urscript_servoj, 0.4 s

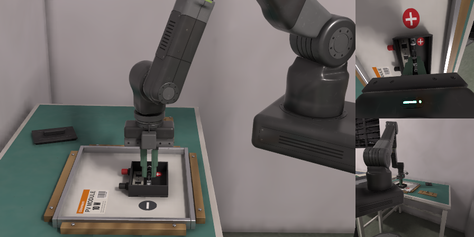R joints -58 57 101 1 22 114, 335 324 771, 0 0 -100, -83 -55 0, 11. Torso joints 492. Camera -232 1139 1299, 48 -80 -37, -85 -53 3
servoj([-1.0179, 0.9973, 1.7658, 0.0098, 0.3811, 1.9959])
rq_move(230)
set_torso([0.492])

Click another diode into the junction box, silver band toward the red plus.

servoj([-1.0199, 1.0429, 1.7601, -0.0064, 0.3360, 2.0126])
rq_move(255)
